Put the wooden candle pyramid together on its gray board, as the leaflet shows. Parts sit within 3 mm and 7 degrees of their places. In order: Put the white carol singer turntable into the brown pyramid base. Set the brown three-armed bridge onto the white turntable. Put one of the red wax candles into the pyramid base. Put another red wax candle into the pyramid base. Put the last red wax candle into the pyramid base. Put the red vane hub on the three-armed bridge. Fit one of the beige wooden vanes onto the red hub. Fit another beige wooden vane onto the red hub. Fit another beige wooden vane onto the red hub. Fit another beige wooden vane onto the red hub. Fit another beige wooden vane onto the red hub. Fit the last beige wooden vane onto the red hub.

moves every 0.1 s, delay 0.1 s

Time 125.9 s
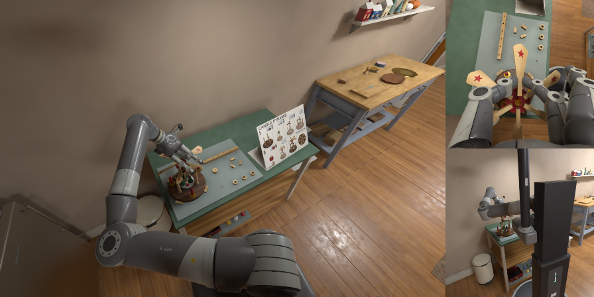C547 R456668395548585523554492417004t500486675i530595676m500513678r470599675e433634284

R499499500501498500500
R498498501501496499500
R499500500
R500502500
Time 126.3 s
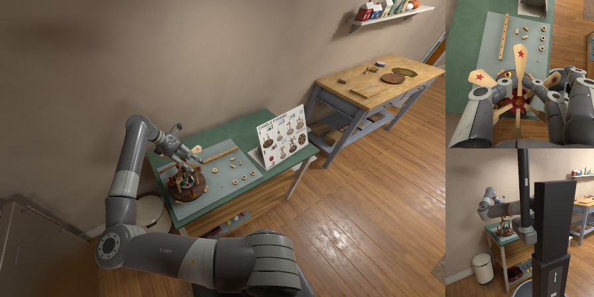C547 R456667395548584525557492418004t500486675i530595676m500513678r470599675e433635283

R501504501
R500504500
R500505500
R500506500
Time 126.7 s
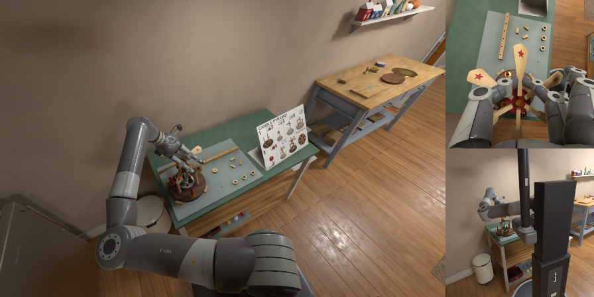C547 R456669395548584525557492418004t500486675i530595676m500513678r470599675e433636283

R501506499500502500500
R501505499500503500500
R502505500499502501500
R502504501499501502500
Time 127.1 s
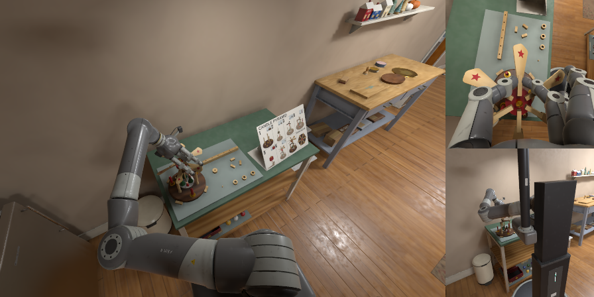C547 R456672395548584524555492417004t500486675i530595676m500513678r470599675e433637283

R502504502499500502500
R501503502498500502500
hold
R500501501500500501500
